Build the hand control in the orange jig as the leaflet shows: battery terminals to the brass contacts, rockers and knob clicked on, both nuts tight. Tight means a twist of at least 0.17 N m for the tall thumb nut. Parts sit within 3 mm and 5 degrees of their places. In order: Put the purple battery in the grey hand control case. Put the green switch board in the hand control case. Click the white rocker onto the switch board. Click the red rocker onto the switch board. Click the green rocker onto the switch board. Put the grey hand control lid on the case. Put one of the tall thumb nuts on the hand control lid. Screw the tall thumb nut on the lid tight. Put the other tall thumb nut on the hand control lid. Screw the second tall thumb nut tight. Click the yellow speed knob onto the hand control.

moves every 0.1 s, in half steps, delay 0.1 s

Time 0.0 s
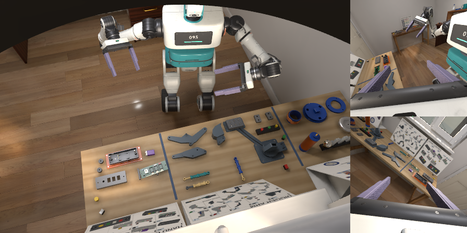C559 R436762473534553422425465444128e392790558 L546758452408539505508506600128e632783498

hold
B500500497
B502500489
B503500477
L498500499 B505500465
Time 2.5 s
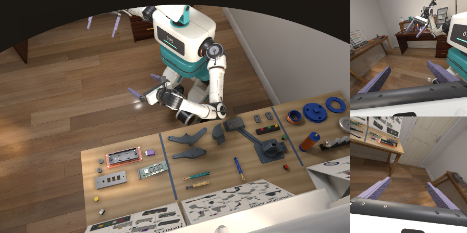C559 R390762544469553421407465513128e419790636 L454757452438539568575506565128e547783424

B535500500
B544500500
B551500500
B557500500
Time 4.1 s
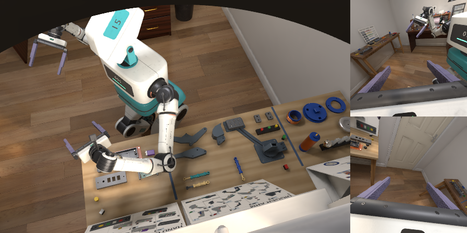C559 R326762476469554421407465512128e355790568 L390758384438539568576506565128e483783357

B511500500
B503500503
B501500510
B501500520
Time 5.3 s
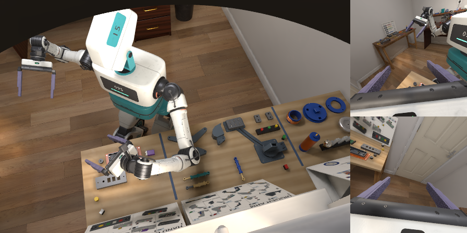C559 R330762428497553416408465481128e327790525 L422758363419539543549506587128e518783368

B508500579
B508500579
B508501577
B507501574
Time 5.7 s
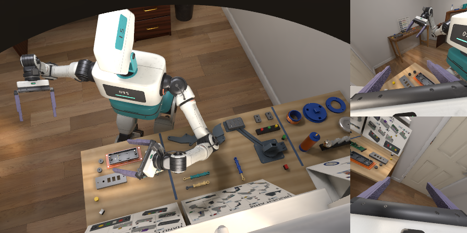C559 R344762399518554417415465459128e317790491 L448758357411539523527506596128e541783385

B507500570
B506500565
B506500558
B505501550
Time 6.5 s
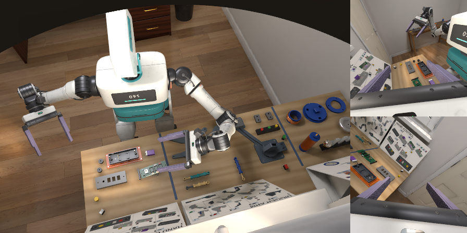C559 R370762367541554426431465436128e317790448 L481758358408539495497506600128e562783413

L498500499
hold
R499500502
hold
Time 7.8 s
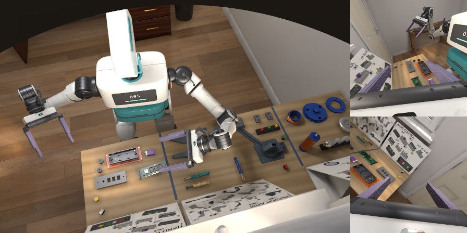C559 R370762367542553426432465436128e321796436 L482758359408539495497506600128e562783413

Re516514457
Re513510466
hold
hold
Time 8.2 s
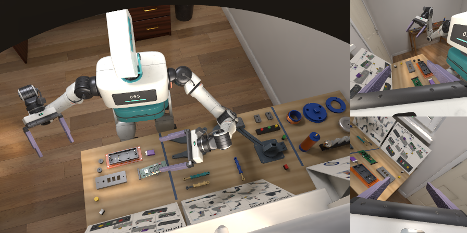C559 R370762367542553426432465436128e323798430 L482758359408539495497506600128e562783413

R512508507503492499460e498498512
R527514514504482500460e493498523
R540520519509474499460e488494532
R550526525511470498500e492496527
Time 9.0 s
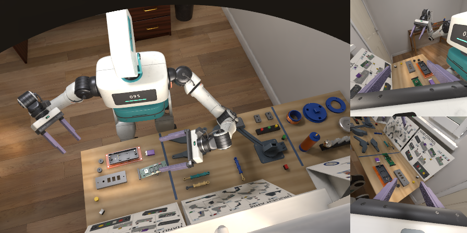C559 R386771375564559451457475413061e322797435 L482758359408539495497506600128e562783413

R558530528511466498500
R559532531511466500500
R562532529513466500500
R563532530513464500500
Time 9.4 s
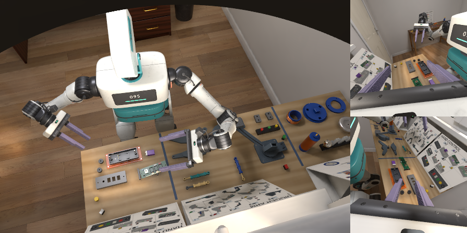C559 R399778382574562475481483403044e320795434 L482758359408539495497506600128e562783413

R566532529512464502500
R569532528511468504500e485450465
R566530523509474503500e493452457
R559528518507478505500e502464449
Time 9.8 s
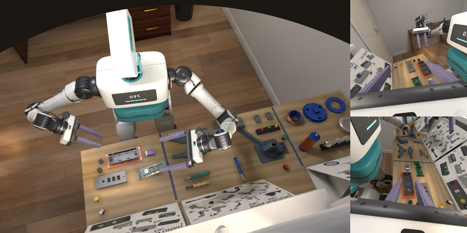C559 R414785388575566500507493400044e317784426 L482758359408539495497506600128e562783413

R556526515507480505500e517488436
R564528511505482508500e544516412
R574532508504484512500
R584532504502490518500
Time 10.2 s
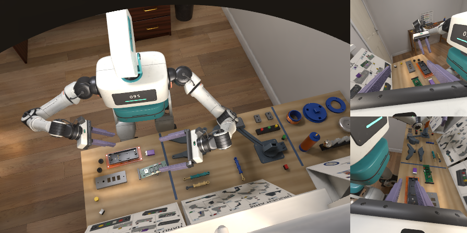C559 R427791391570570515522499402044e326786408 L482758359408539495497506600128e562783413

R589534495498498523500
R594534488494504528500
R594532484491508529500
R590534482490510528500
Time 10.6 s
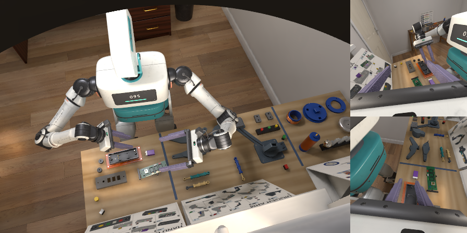C559 R447799390556582515524502403044e351786384 L482758359408539495497506600128e562783413

R584538482490510526500
R562538487493508519500
R534538494497506509500
R512530496
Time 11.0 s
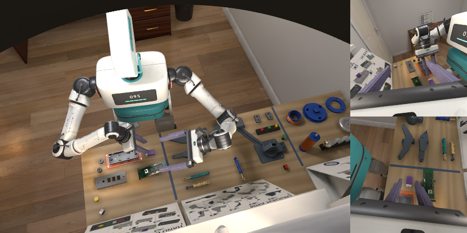C559 R462807387541591508519501402044e370784376 L482758359408539495497506600128e562783413

R505516498
hold
hold
hold
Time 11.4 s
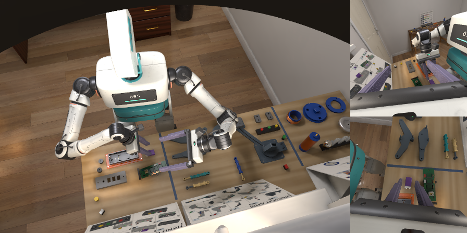C559 R463811387541591508518500402044e370785376 L482758359408539495497506600128e562783413

hold
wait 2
R502516501
R504532500
R504538500
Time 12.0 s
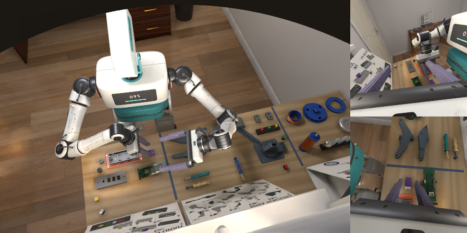C559 R464814387541591508518500402044e369787377 L482758359408539495497506600128e562783413

R504536500498498499500
R504530500
R502524501500500500500
R502514501
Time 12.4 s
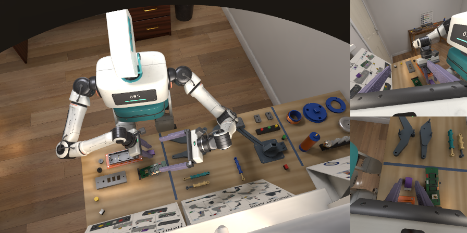C559 R465821387542591508518500402044e368791379 L482758359408539495497506600128e562783413

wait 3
R500500500500500500460
R500500500500500500460
R500500500500500500460
hold
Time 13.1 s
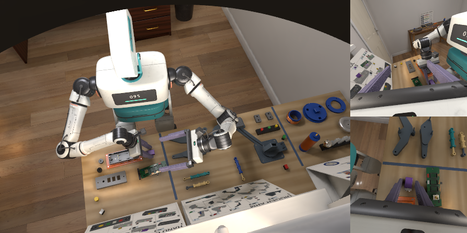C559 R465821387542591508518500402043e368791379 L482758359408539495497506600128e562783413

R500500500500500500468
hold
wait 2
R496474499 L491516501501498492460
R490448498 L485534501504494484460
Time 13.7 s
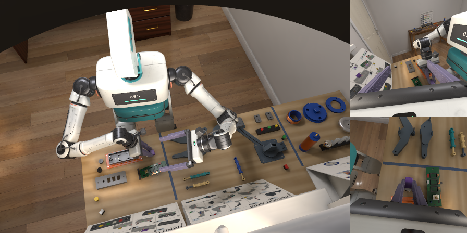C559 R465821387541591508518500402025e368790378 L482758359408540495497506600128e562783413

R474428497 L478550502507490477460
R453424493500498500500 L473562503507488470500
R427442490500496500500e448476508 L469568503506488468460
R409468487502494501500 L469568503507488469460
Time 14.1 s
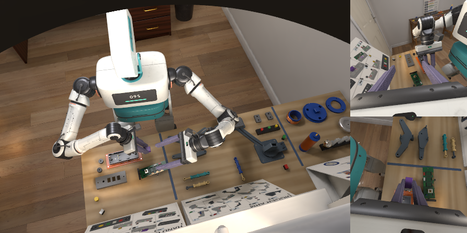C559 R457805386542590507519499402025e362783377 L476770359418557490490503599077e562781412

R400490486502494501500 L469568503507488469471
R403504485500494500500 L471566504508488467500
R421526490499494502500 L473566505508486467500
R445546492501496503500 L473566505506486468500
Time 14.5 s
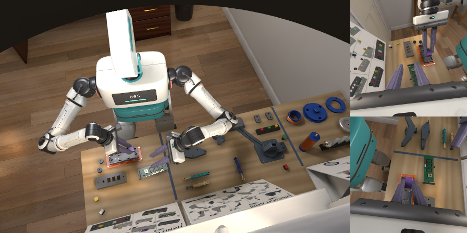C559 R436804383542590509523499403025e343783388 L469785360436575488481500598038e558778407

R472548496 L473566505506488468500
R488540498 L473566505507488469500
R496526499 L474566505507490470500
R500512500 L479566505505490476500
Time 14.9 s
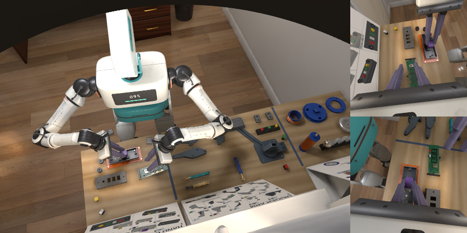C559 R431813382541591510524500403025e338786394 L463799361457589487472501596038e549776400

L485556501503494486500
L491540501502498494500
L498522499
L498510499
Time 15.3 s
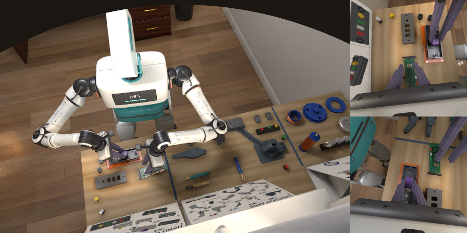C559 R431814382541591510524500403025e338786394 L460810361466593487469502595038e546779398

hold
hold
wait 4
R500506500
R500512500
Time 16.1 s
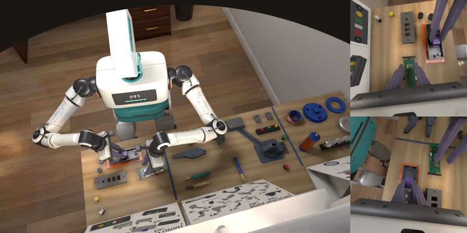C559 R431814382541591510524500403025e338786394 L460811361466593487469502595038e546779398

R500512500
R500508500
hold
hold
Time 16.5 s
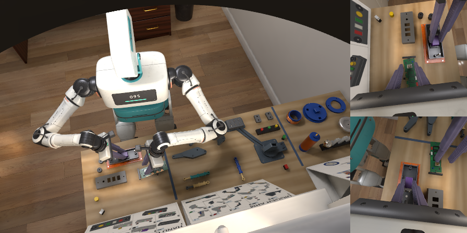C559 R431817382541591510524500403025e338787395 L460811361466593487469502595038e546779398

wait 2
R500502500
R500504500501498498500
R500506500
R500506500500500500500
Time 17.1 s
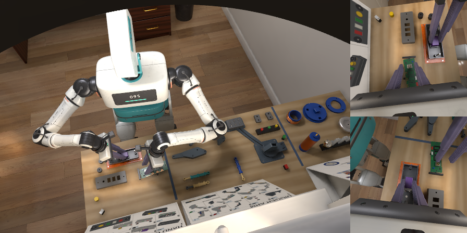C559 R431817382542590511525500403025e337787395 L460811361466593487469502595038e546779398

R500508500
R500508500
R500508500
R500506500
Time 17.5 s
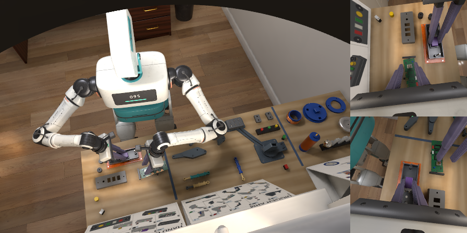C559 R431819382541590511525500403025e337788396 L460811361466593487469502595038e546779398

hold
hold
R500500500
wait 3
R500500500500500500510 L497522501
R500500500500500500503 L496544500503498499500
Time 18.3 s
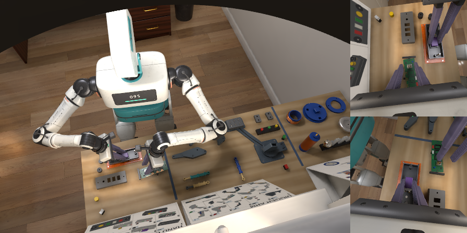C559 R431819382541590511525500403025e337788396 L460813361466593487469502595038e546780399

L496548500
L496538499
L498522499
hold
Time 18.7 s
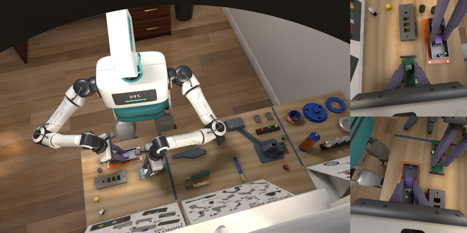C559 R431819382541590511525500403030e337788396 L459821361466593488468501595038e546783400

L500500500
hold
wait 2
R500478500 L500500500500500500462
R497454497500502500500
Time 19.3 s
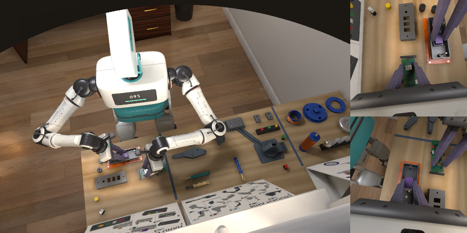C559 R431817382541590511525500403028e338787395 L459821361466593488468501595038e546784400

R492436480500506500500
R488430459500512500500
R482446434500520500500
R475470414500528500500
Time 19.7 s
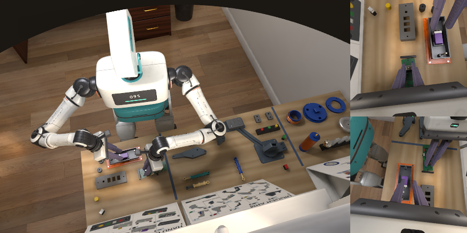C559 R428804374542590506516500401028e339781391 L459821361466593488468501595019e546783400

R471484402500532500500
R469488399500532500500 L500496500
R469494399500530500500 L502472501
R469498399497532501500 L501446503
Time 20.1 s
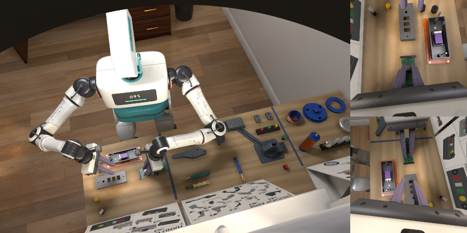C559 R422801352543590498492501400028e339778389 L459818361466593488468501595019e546782399

R469504401497532501500 L484428513500502500500
R469508399498532499500 L461422524499504502500
R469510399498532499500 L432446534499504504500
R471514402497532501500 L408478540500504504500
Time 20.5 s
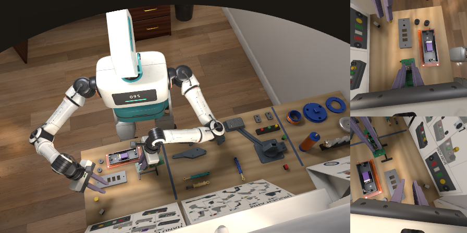C559 R415802330541590488469501405028e342777387 L451804366465593488470501595019e539775394

R472520409497528501500 L397496543500506506500
R476528421497524501500 L397500543500506506500
R487532448497516501500 L401500542500506506500
R499532478 L409502539498506506500
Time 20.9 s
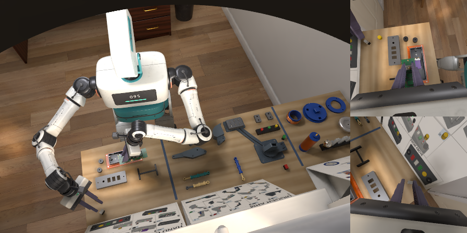C559 R410808314538591481453501412028e346777384 L429804375461592490474500597019e523775388

R503524493 L436512527
R501512498 L465520515
R500504500500502500500 L487518506501500503500
R500500500 L497508501
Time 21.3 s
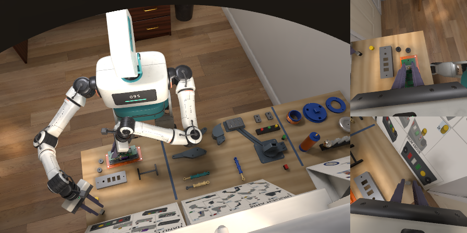C559 R410811313538590480452500412028e346778384 L419807379459591490475500597019e516776387

L500502500
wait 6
L500502500
L500504500
L500508500
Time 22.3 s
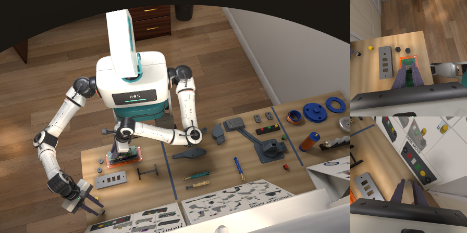C559 R410811313538590480452500412028e346778384 L419807379459591490475500597019e516776387

L500510500
L500510500
L500510500
L500510500
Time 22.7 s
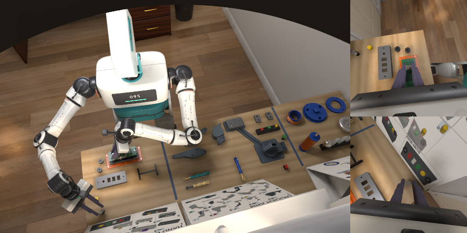C559 R410811313538590480452500412028e346778384 L419809379459591490475500597019e516778388

L500510500
L500510500
L500510500
L500510500
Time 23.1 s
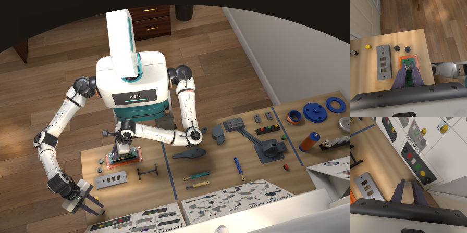C559 R410811313538590480452500412028e346778384 L419812379459591490475500597019e517779388

L500512500
L500512500e500514504
L500510500
L499510502
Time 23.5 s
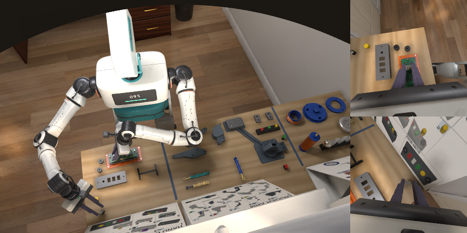C559 R410811313538590480452500412028e346778384 L419814379459591490475500597019e517781389

L499508502
hold
L501502498500500500500
hold
hold
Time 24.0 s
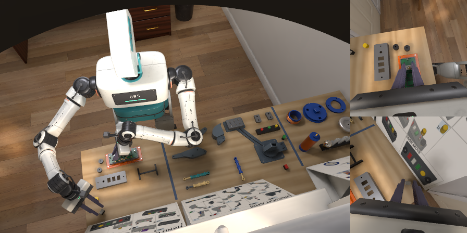C559 R410811313538590480452500412028e346778384 L419815379459590490475500597019e517782389

R502506501500500500512 L500502500500500500518
R503514499
R503518499
R504520500
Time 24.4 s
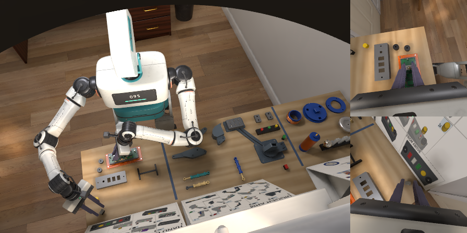C559 R411813313537590480452500412040e346779384 L419815379459590490475500597019e517782389

R504524500499498502500
R504530500
R504530500500500500500
R503526499
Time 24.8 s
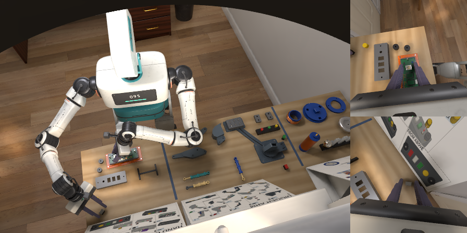C559 R412819313537591480453500412040e346781385 L419816379459591490475500597037e517782389

R501516498
hold
hold
hold
R500498500500500500460 L500472500500500500503
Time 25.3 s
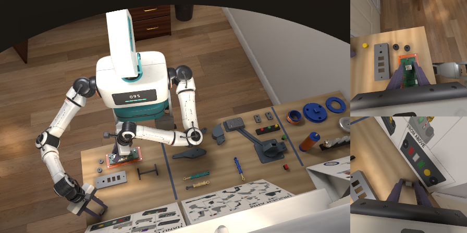C559 R412821313537591480452500412040e346782385 L419816379459590490475500597037e517782389

L506446500500498500500
R500500500 L531442497500488500500
L559452492500474500500
L579468489499466502500
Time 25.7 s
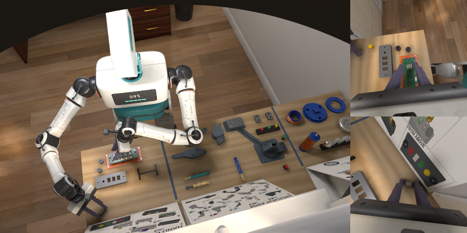C559 R412821313537591480452500412021e346782385 L424805379459590487469500595040e521776388

L585482489499464502500
L590488489500462500500
R500496500 L590488489500462500500
R497474501 L590490489500462500500e566484524
